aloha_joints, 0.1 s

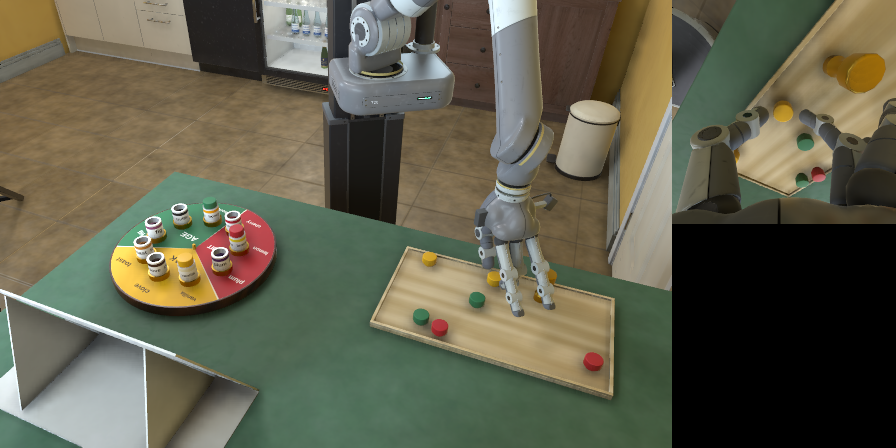R joints -27 45 -20 101 13 42 -24, 619 114 45, 5 1 -100, 99 11 5, 41, tips 0 -33 175, 30 125 157, 0 31 178, -30 122 159. Torso joints 821. Base. Camera 1351 -338 769, -78 14 -60, 18 98 -1
[-0.476, 0.778, -0.354, 1.760, 0.232, 0.729, -0.413, 0.27, 0.000, -0.033, 0.175, 0.030, 0.125, 0.157, 0.000, 0.031, 0.178, -0.030, 0.122, 0.159, 0.821, 0.000, 0.000, 0.000]

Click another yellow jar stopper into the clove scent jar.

[-0.468, 0.795, -0.344, 1.760, 0.245, 0.706, -0.413, 0.27, 0.000, -0.033, 0.175, 0.030, 0.125, 0.157, 0.000, 0.031, 0.178, -0.030, 0.125, 0.157, 0.821, 0.000, 0.000, 0.000]
